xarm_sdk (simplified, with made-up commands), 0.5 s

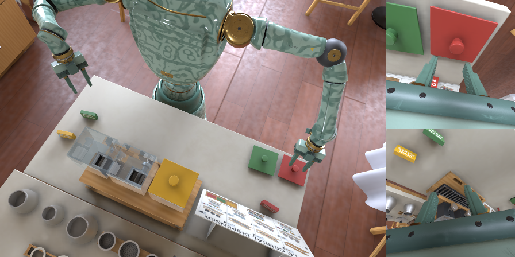R 394 -244 262, 22 35 -91, -86 52 -1, 50. L 272 672 80, 40 0 -91, 2 100 0, 50. Base. Camera 793 318 1153, -42 -10 -90, -38 92 7
right.set_servo_cartesian([393.9, -244.0, 262.5, -179.3, 24.7, -120.9])
right.set_gripper_position(389)
left.set_servo_cartesian([271.8, 672.5, 79.5, 179.7, 23.8, 178.9])
left.set_gripper_position(384)
base.move(0.0, 0.0, 0.0)

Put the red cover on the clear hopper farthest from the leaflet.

right.set_servo_cartesian([394.2, -244.2, 262.2, -179.3, 24.6, -120.9])
left.set_servo_cartesian([269.3, 680.0, 60.5, 179.5, 24.1, 179.1])
base.move(0.0, -0.2, 0.0)
